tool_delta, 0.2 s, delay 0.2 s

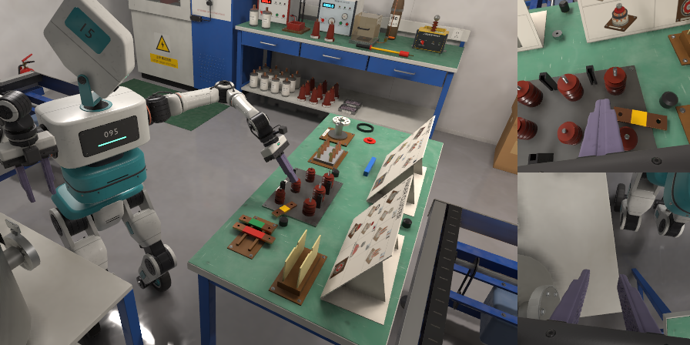R -562 669 844, 0 100 0, 71 0 71, 44. L 185 843 1221, 56 77 -31, -48 0 -88, 0. Base. Camera 938, 3 56 83, 100 -6 0

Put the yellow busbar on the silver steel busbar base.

R500500500 L503531504531497462540 B500500500
